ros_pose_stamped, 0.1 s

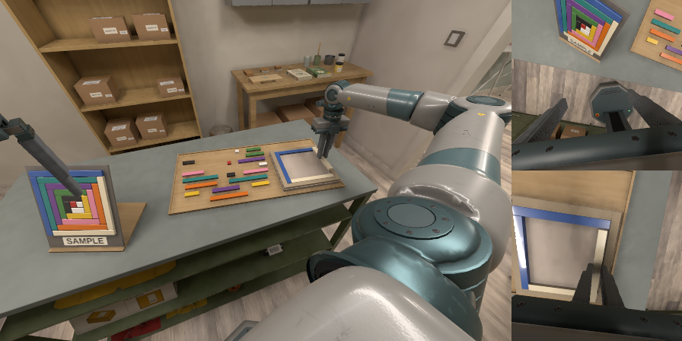R 419 -676 926, -8 4 -100, -48 -88 0, 17. L 494 123 1183, 0 0 -100, 0 -100 0, 128. Base. Head -40 44. Camera 118 -55 1440, 55 -46 -69, -64 -77 0
right_pose: {position: {x: 0.4186, y: -0.6758, z: 0.9256}, orientation: {x: -0.968, y: 0.247, z: 0.042, w: 0.011}}
right_gripper: {position: 0.0166}
left_pose: {position: {x: 0.4940, y: 0.1232, z: 1.1834}, orientation: {x: -1.000, y: -0.001, z: 0.001, w: 0.001}}
left_gripper: {position: 0.1280}
base: {forward: 0.0000, left: 0.0000, turn_left: 0.000}
head: {pan: -0.692, tilt: 0.765}

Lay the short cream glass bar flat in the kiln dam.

right_pose: {position: {x: 0.4184, y: -0.6763, z: 0.9243}, orientation: {x: -0.968, y: 0.246, z: 0.042, w: 0.011}}
right_gripper: {position: 0.0000}
left_pose: {position: {x: 0.4938, y: 0.1233, z: 1.1835}, orientation: {x: -1.000, y: -0.001, z: 0.001, w: 0.000}}
